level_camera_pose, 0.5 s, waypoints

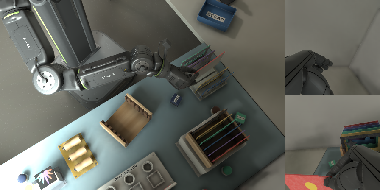R 165 830 388, 69 57 45, 51 6 -86, 0, tips 12 32 105, 14 44 106, 5 37 60, -8 34 53, -18 33 48. L 218 616 664, 46 50 -73, -85 2 -52, 81, tips 13 10 103, 18 -89 104, 3 -89 105, -11 -90 102, -24 -88 86. Base. Camera 1030, -1 94 35, 100 1 0
R541707347569557545551506414000t500500500i500500500m500500500r500500500l500500500 L555654416546550427415502448081t500500500i500500500m500500500r500500500l500500500 B500500500

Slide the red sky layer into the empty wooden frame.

R514707325565555552560504420000t500503500i500497499r500500501 L554654416546550427415502448081
